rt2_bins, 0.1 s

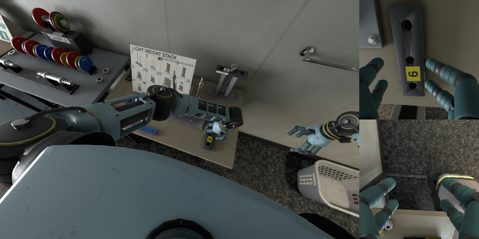R 444 -440 162, 0 0 -100, -100 -7 0, 64, tips 19 -40 131, 19 40 131, -19 40 131, -19 -41 131. L 397 -91 59, -1 8 -100, -1 -100 -8, 58, tips 18 17 131, 19 -58 131, -19 -57 131, -19 17 131. Base. Camera 113 18 713, 42 16 -90, 34 -94 0

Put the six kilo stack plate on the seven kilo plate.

0 128 128 128 128 128 128 109 128 128 128 128 128 128 128 128 128 128 128 128 128 128 128 128 128 128 123 128 128 128 128 128 128 128 128 128 128 128 128 128 128 128
